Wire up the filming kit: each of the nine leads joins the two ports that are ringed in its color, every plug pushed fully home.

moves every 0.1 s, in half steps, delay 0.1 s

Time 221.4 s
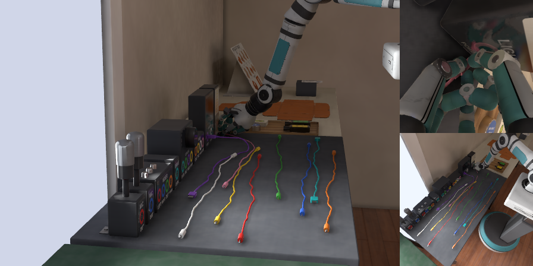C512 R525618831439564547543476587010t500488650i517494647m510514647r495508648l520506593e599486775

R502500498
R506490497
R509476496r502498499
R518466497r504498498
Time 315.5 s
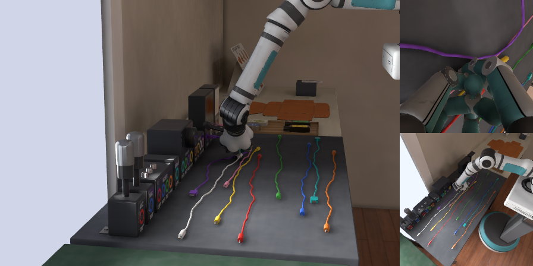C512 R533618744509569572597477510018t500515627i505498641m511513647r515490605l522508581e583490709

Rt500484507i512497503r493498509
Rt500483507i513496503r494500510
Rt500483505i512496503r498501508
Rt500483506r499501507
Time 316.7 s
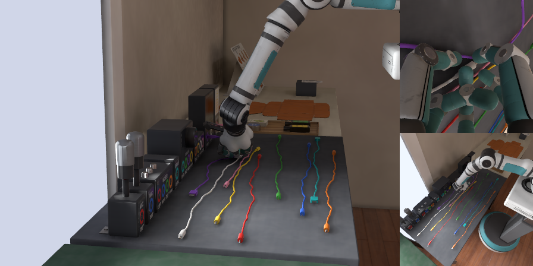C512 R533618744509569572597477509023t500476646i525492646m515521647r504493632l520507593e583490709

R501486484496498501500
R500480469490498502500
R501476463488498502500
R502478467490498500500
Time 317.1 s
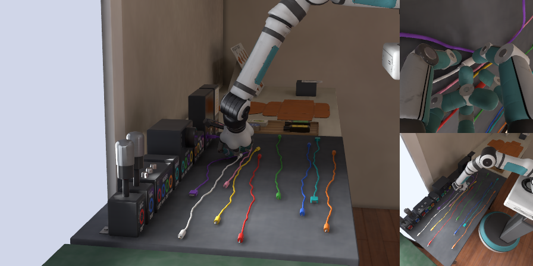C512 R532615738507573568597479512023t500476647i525492646m515521647r504493632l520507593e584484707

R503488483
hold
hold
hold
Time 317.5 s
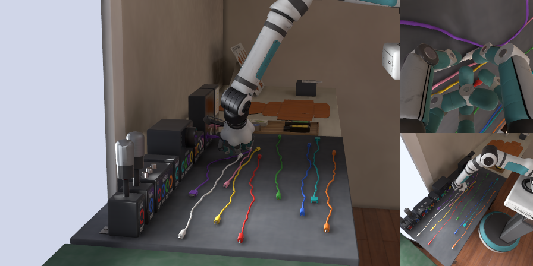C512 R532613736507574567597479513023t500476647i525492646m515521647r504493632l520507593e585483706

Rt500513500r504495490
Rt500525492r508490485
Rt500532479r507491485
Rt500533468r505494487
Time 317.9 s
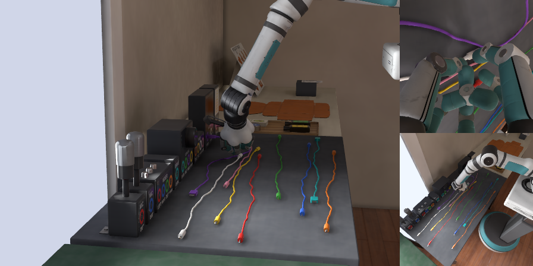C512 R532613736507574567597479513015t500497640i525492646m515521647r511488621l520507592e585483706

Rt500528468r502494489
Rt500524472r500494489
Rt500522468r499493488
Rt500520470r499493488
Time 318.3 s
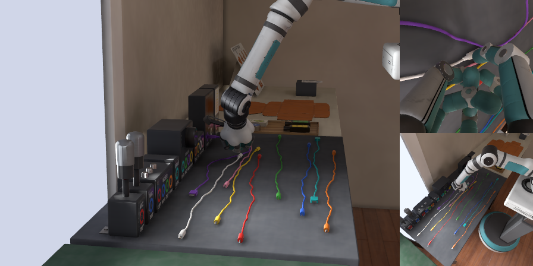C512 R532613736507574567597479513020t500509629i525492646m515521647r515489613l521507587e585483706

Rt500519474r498493488
Rt500518474r498493487
Rr499493487
Rt500518473r499492486
R502498502500502502500t500517472r499492486
R502502510500506502500t500517471r499492485
R504506520502512500500
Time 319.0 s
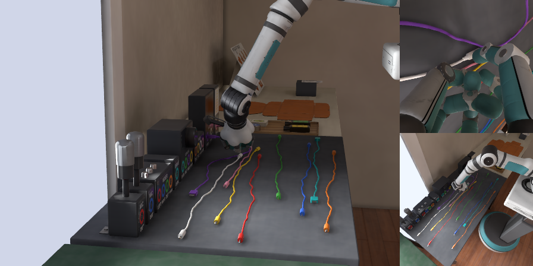C512 R532613736508574567597479512020t500511629i525492646m515521647r514491610l521508585e585483706

R506512529502518500500t500517474r498492485
R506516531502520500500t500517475
R505520526502514500500r498493485
R505526515502508500500t500517474
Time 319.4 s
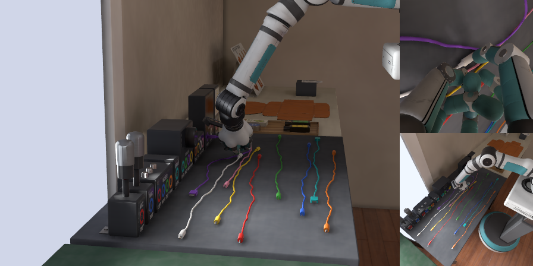C512 R533616741516573566598479501020t500511628i525492646m515521647r514490607l521508584e583488710

R503526506502504500500t500517473
R502522502
R502512502t500516473
Rt500516476
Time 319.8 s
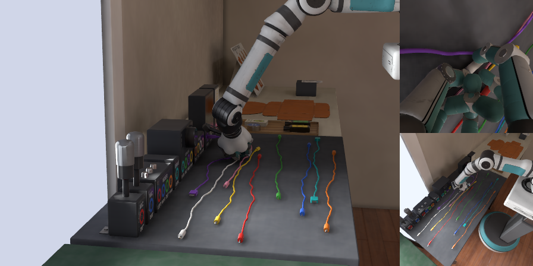C512 R533622743519572566598478496020t500512627i525492646m515521647r514491606l521508583e582494711

hold
hold
Rt500516475
Rt500516474
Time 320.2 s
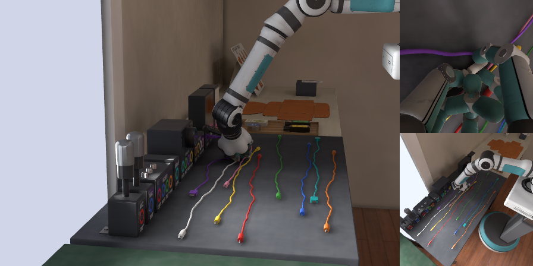C512 R533622743518572566598478496021t500512627i525492646m515521647r514491606l521509582e582495711

R502500502504500499500t500516473
R502502502512500498500
R502502500512500498500t500515476
R502500500506500499500
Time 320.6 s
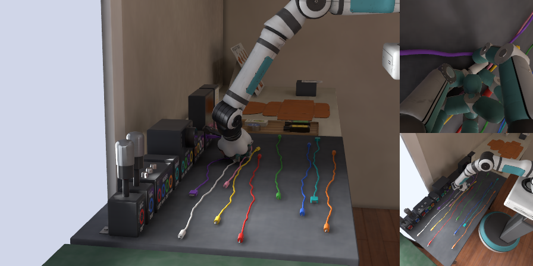C512 R534623743519570569597478495021t500513626i525492646m515521647r514491605l521509582e582497710

R502500502
Rt500515475
Rt500515474
hold
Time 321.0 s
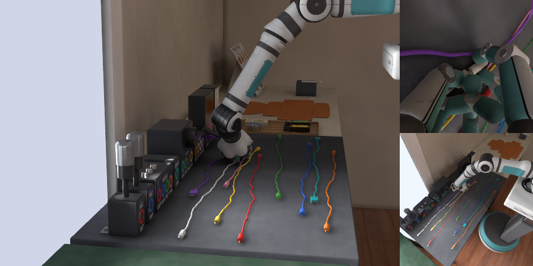C512 R533623743519568571597477495021t500513627i525492646m515521647r514491605l522509581e582498709

hold
Rt500515476
R502500500
R499500496
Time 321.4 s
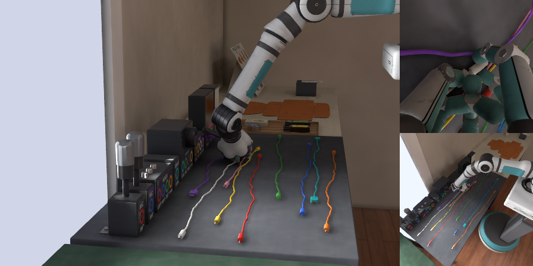C512 R533623743519568571597477495021t500513626i525492646m515521647r514490604l522509581e582499709

R496500491t500515475
R495500487t500515474
R495498487498500500500
R499494492490500502500
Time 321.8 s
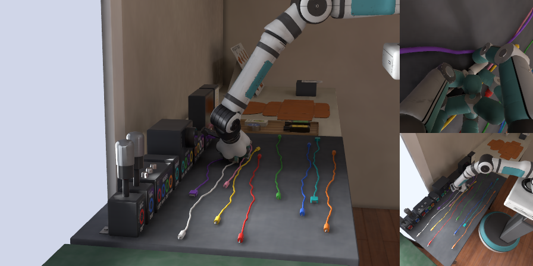C512 R532623741519568570597477495021t500513625i525492646m515521647r514490604l522509581e582499708

R502492500485500505500t500515476
R503494507r498493489
R504498509
R503502504506500497500t500515475
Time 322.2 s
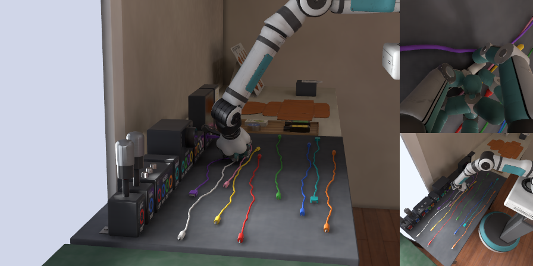C512 R532622741518573566598479497021t500513626i525492646m515521647r514490604l522509581e582495710

R502502502509500496500t500515474
hold
hold
Rt500515476
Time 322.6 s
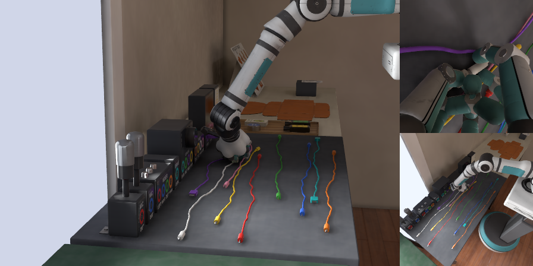C512 R532622741519570569597478496022t500513625i525492646m515521647r514490604l522508581e582498709

hold
hold
Rt500515475
Ri490503500m494492499
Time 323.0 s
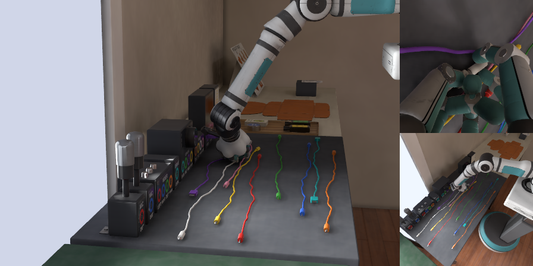C512 R532623741519570569597478496022t500513626i525492646m515521647r514490604l522508581e582498709

Rt500515474
hold
Rt500515476i493503499m496494499
Ri490505498m495491498
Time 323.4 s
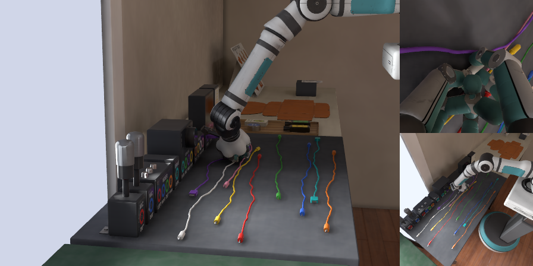C512 R532622741519570569597478496018t500513625i519493648m511516648r514490604l522508580e582498709

Ri487506496m493488496
Ri485508494m493486495
Rt500515475i484509491m493484492
Rt500515474i487509491m495484490
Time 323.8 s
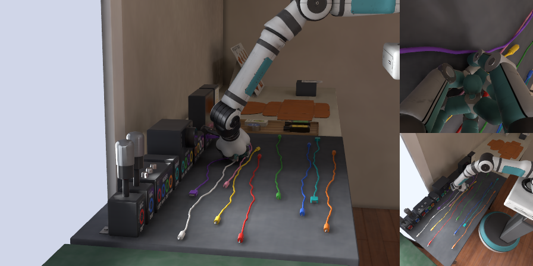C512 R532622741519570569597478496016t500513626i516494649m509515649r514490604l522508580e582497709

Ri491509493m498486493
Rt500515476i495509494m501487493
Ri496510495m503487494
Ri497511495m504487494
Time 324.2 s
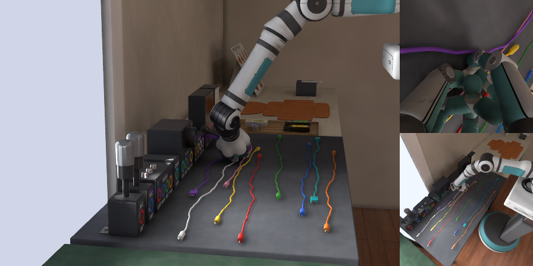C512 R532622741519569569597477495016t500513625i517493648m509515648r514490604l522508580e582498709

R502498500i495512493m504486493
R502482498t500515474i492513492m502485492
R501464496
R502454500498494500500
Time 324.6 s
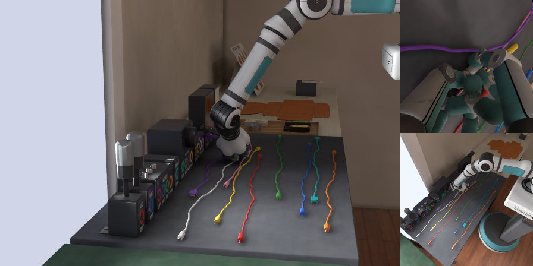C512 R532619740519570569597478496017t500513625i517494646m511514646r515490603l522508580e582494708

R505456505498486500500
R508466519500476500500
R512480530500468500500
R515488538498466500500
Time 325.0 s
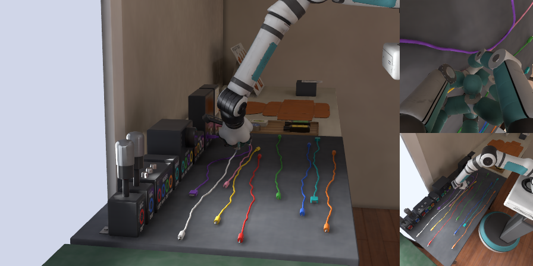C512 R533612744507570571597478512017t500514625i517494646m510514646r515490603l522508580e584482709

R516490540498466500500
R514490540498464500500
R514492540498464500500
R514492540498466500500
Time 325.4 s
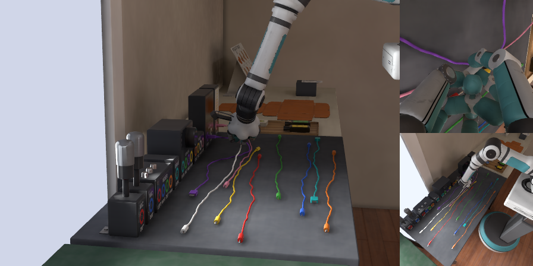C512 R535610752489572569590478538017t500514625i517494646m511514646r515489603l522508580e586473714

R514492540498466500500
R512492542498464500500
R510494543498464500500
R508494543498464500500
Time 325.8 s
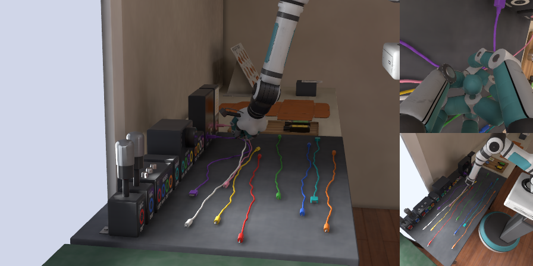C512 R537609761471573562577479560017t500514625i517494646m510514646r515490603l522508580e588467723

R506494544498464498500
R504494544498464498500
R503496546498464500500
R501496547500464500500
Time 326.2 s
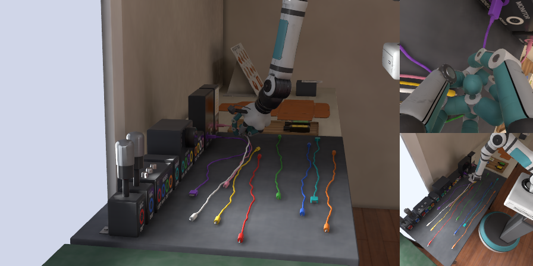C512 R537608769458574553561479577017t500514624i517494646m510514646r515489603l522508580e590464731

R499496547500464500500
R498498545498464498500
R497498547498464498500
R495498548498464500500
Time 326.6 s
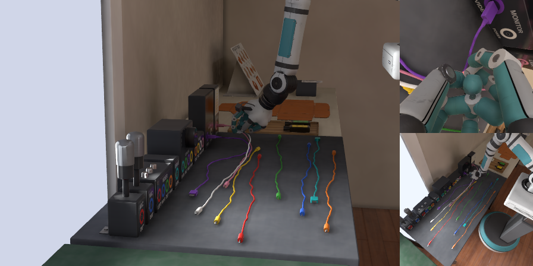C512 R536608778447575540538479590017t500514625i517494646m510514646r515489603l522508580e593463745

R495498548498464500500
R495500548500464498500
R493500548500464498500
R488502545500466498500
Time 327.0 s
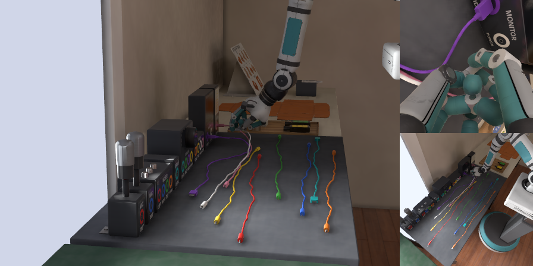C512 R534609790438576522510480597017t500514625i517494646m510514646r515489603l522508580e599464762

R484506542500470500500
R475514531500480500500
R473520517500490500500
R483512505500496500500
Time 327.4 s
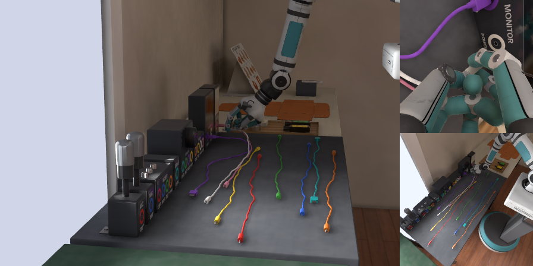C512 R529612797436576512494480598017t500514624i517494646m510514646r515489603l522508580e601469769

R496502499
hold
hold
hold
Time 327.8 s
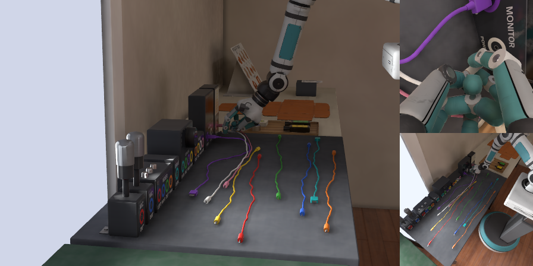C512 R528612796436576512494480598018t500514624i517494646m510514646r515489603l522508580e600470769

hold
R500498498
hold
hold
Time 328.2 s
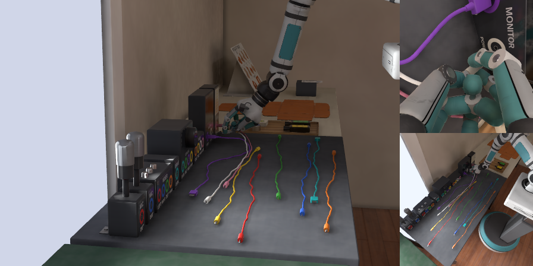C512 R528612796436576512494480598018t500514624i517494646m510514646r515489602l522508579e600470768

R500498500
R492500501500500502500
R482502503501500506500
R476504504501500508500
R476504504501500508500
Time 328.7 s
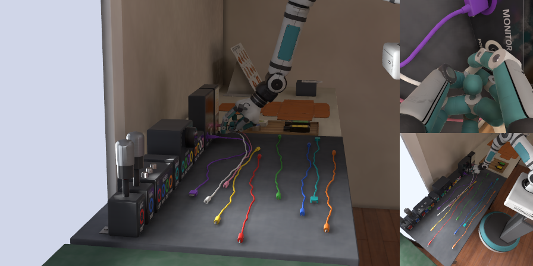C512 R526613797435575512494479598018t500514625i517494646m510514646r515489602l522508579e599471768

R482502503
R488500502
R492496501
R496498501
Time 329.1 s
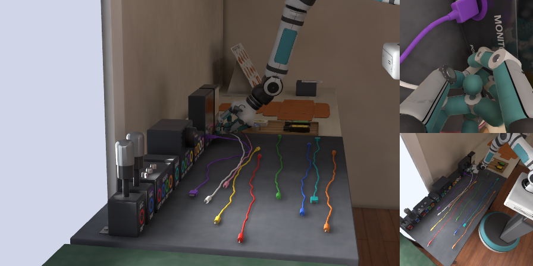C512 R521614798432573512495479598018t500514624i517494646m510514646r515489602l522508579e598475768

R498496500
R498496498
R498498500
R499500504
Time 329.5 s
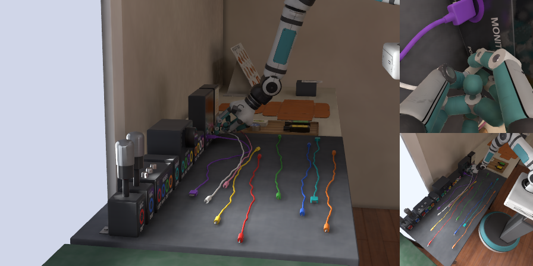C512 R520613798432573512495479598018t500514624i517494646m510514645r515489602l522508579e598475768

R496498503
R496496501
R494496499
R490496500
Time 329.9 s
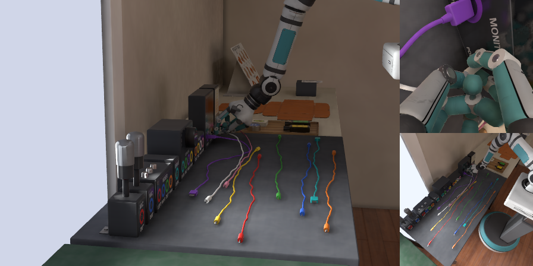C512 R520613798432573512495479598018t500515624i516493645m509514645r515489602l522508579e598475768

R492496501
hold
hold
hold
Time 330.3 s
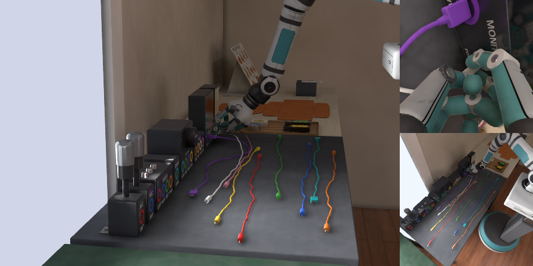C512 R519613798433573512495479598017t500515623i514493644m508513644r515489602l522508579e598475768

hold
hold
R494496501
R492494501
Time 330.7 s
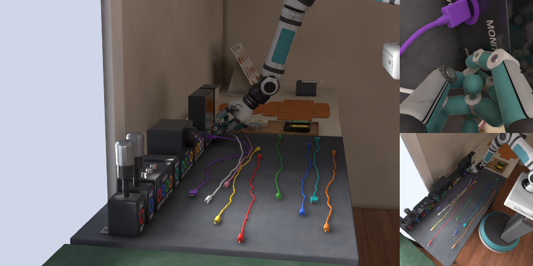C512 R519613798433573512495479598017t500515624i514493644m508513644r516489602l522508579e598475768

R492496501
hold
hold
R500496500
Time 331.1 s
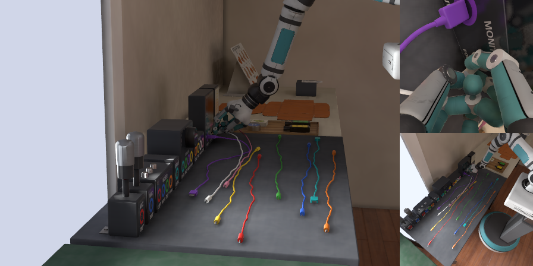C512 R518613798433573512495479598016t500515623i513493644m506513644r516489602l522508579e598475768

R506496499
R506496499
hold
hold
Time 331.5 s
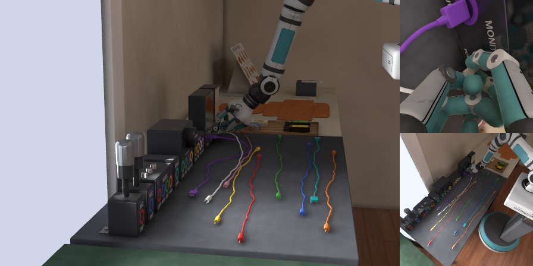C512 R519613798432573512495479598017t500515624i514493644m507513644r516489602l522508579e598475768

Ri509497499m506508499
Rt500513477i510496499
R502498500t500513478i509496499m506508499
Ri510496501m506509501
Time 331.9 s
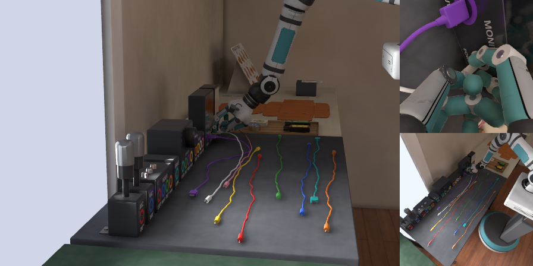C512 R519613798432573513495479598023t500515623i522490643m513520643r516489602l522508579e598475768

Rt500513476i505500502m503503502
Ri501502503m501500503
Rt500513476
hold
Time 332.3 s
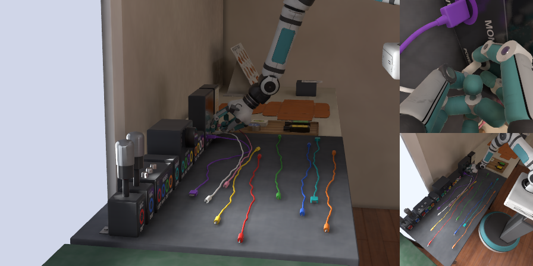C512 R519613798432572513495479598026t500515623i527490646m516523646r516488601l522508579e598475768

hold
Rt500513478
hold
Rt500513477
R504498499
R509496496499500492500
R517496495497500486500
R523496494496500478500t500513478
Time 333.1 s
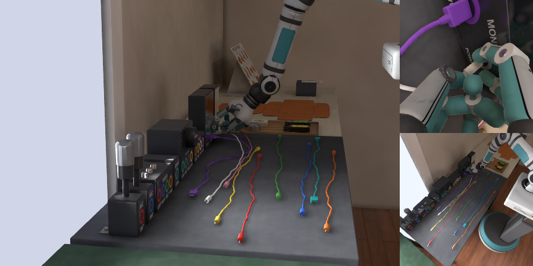C512 R520613798435575512494479598025t500515623i525491646m515522646r516488601l522508578e598473767

R527500493493500475500
R520500496496500476500
R514502499497502482500t500513477
R508502500498502490500
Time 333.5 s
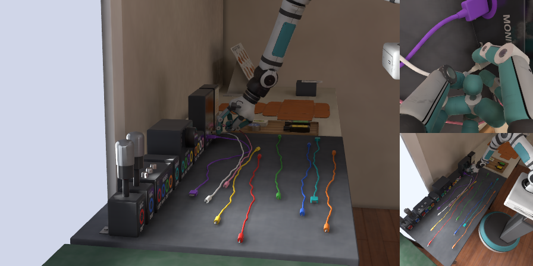C512 R524613797447584509491484598025t500515623i525491646m515522646r516488601l522508578e599470766

R504500499499500496500
hold
Rt500513478
Ri490504500m495491500
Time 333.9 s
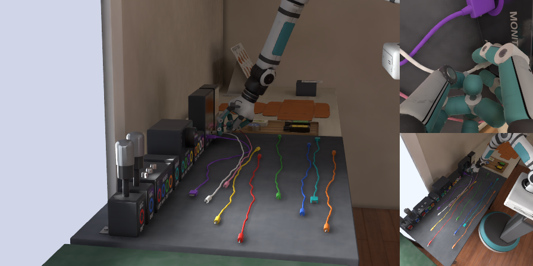C512 R525614797451587509491485598025t500515623i525491646m515522646r516488601l522508578e599470766

hold
Rt500513477m495492500
hold
Ri497501500
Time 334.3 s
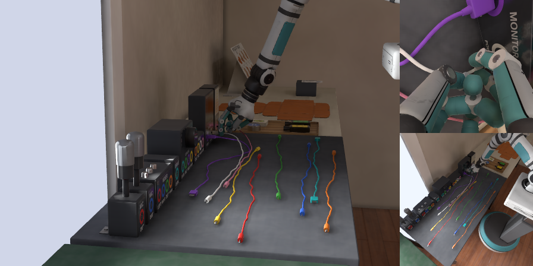C512 R525614797451587509491485598019t500515623i517494647m510514647r516488601l522508578e599470766

Ri496501500
Rt500513478i495502499m499498500
Ri495502498m499497499
Ri496503497m498497499
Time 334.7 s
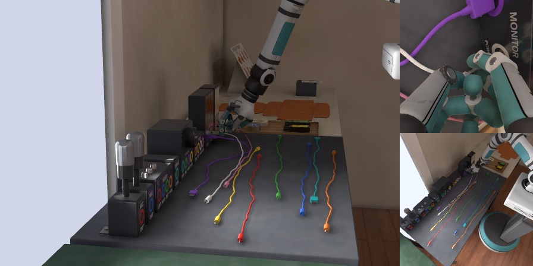C512 R525614797451587509491485598019t500515623i514495647m509514647r516488601l522508578e599470766

Ri498503497m499496498
Ri500503497
Ri502503498
Ri503503499m500496498
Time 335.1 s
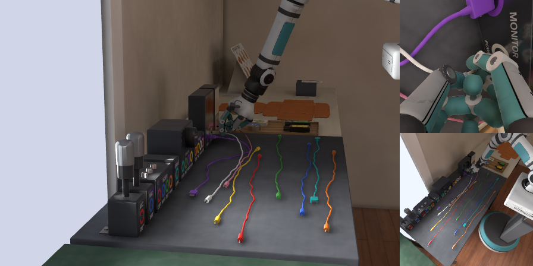C512 R525614797451587509491485598018t500515623i514495645m509513647r516488601l522508578e599470766

hold
hold
R498498500
R494500501
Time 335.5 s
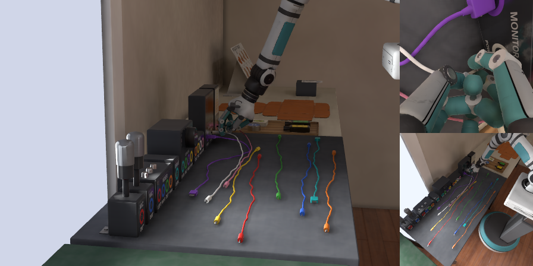C512 R525614797451587509491485598017t500516623i516495645m509512646r516488601l522508578e599470766

R492500501
R492498501
R492494501
R492492501i501500503m503503502
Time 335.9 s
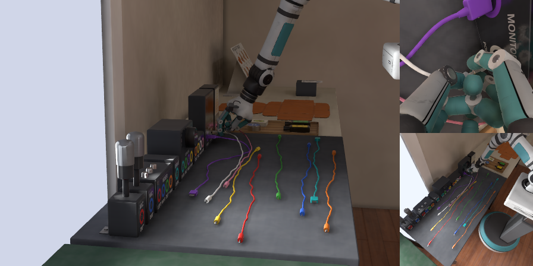C512 R524614797451587509491485598016t500516622i514495644m507510645r516488601l523508578e598471766

Rt500512479i498502502m506506504
Ri497504502m510508506
Rt500512477i501506502m513508506
Ri506506503m513505504
